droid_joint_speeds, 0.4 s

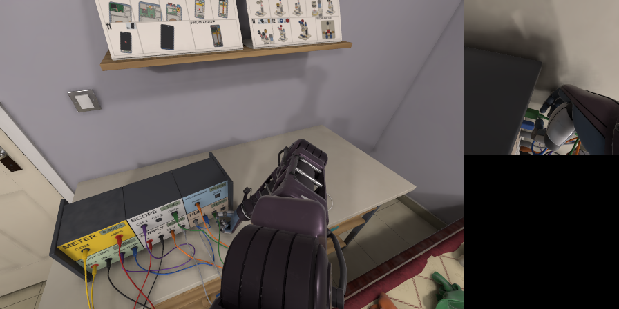R joints 161 100 130 84 -139 -30 30, 307 -425 842, 93 36 -10, -15 11 -98, 5, tips 14 27 90, 15 52 92, 5 36 62, -8 34 55, -18 33 50. Torso joints 770. Base. Head -66 39. Camera 84 -82 1503, 31 -71 -63, -92 -40 0

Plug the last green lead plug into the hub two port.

[0.00, 0.00, 0.00, 0.00, 0.00, 0.00, 0.00, 1.00, 0.000, 0.010, 0.000, 0.000, -0.015, -0.002, 0.000, 0.000, 0.000, 0.000, 0.000, 0.000, 0.000, 0.000, 0.000, 0.000, 0.000, 0.000, 0.000, 0.00, 0.00]
